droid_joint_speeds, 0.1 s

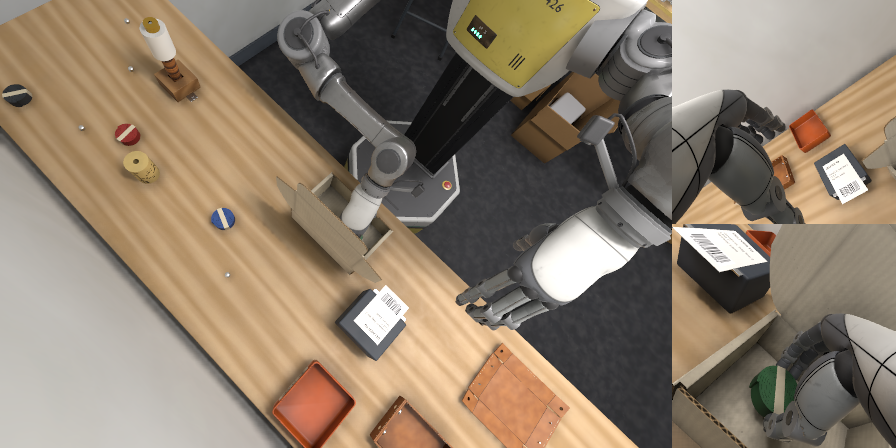R joints 59 25 -77 106 22 -82 83, 610 58 50, 5 1 -100, 98 20 5, 48, tips 13 19 134, 25 85 135, 6 83 135, -11 78 131. L joints 73 66 -36 120 72 -100 63, 627 252 418, 0 0 -100, -100 0 0, 104, tips 9 10 133, 25 -112 135, 7 -113 135, -11 -113 131. Torso joints 694. Base. Camera 861 94 825, -29 -10 -95, -69 71 14

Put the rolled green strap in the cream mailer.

[-0.10, -0.04, -0.08, -0.16, -0.13, 0.15, 0.02, 0.67, 0.000, 0.000, 0.000, 0.000, 0.000, 0.000, 0.000, 0.000, 0.000, 0.000, 0.000, 0.000, -0.02, 0.00, 0.00, 0.01, -0.01, 0.01, 0.01, 0.00, 0.000, 0.000, 0.000, 0.000, 0.000, 0.000, 0.000, 0.000, 0.000, 0.000, 0.000, 0.000, 0.009, 0.000, 0.000, 0.00]
